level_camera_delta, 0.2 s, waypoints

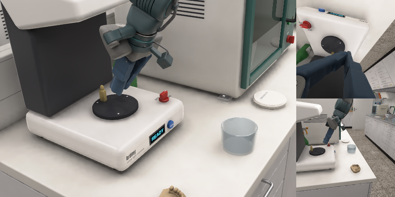R -89 391 783, -38 89 27, -64 -4 -76, 0. Camera 581, -3 48 88, 100 6 0

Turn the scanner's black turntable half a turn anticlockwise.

R492518526509486507501
